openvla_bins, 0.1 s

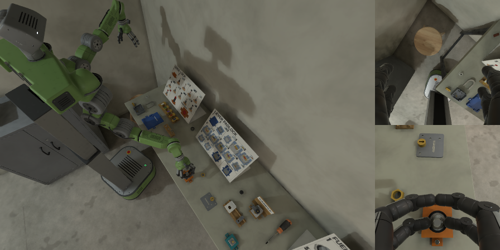R 9 335 1143, 37 84 39, -81 50 -32, 0, tips 18 -9 130, 18 4 130, -18 17 130, -18 -18 130. L -469 -657 1387, 0 53 85, 95 26 -17, 126, tips 18 74 147, 18 -74 147, -18 -74 147, -18 74 147. Base. Camera 1213, -1 -54 -84

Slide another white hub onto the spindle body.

128 128 128 128 128 128 0 128 126 128 128 131 129 128 129 129 128 127 129 128 128 128 128 128 128 255 128 128 128 128 128 128 128 128 128 128 128 128 128 128 128
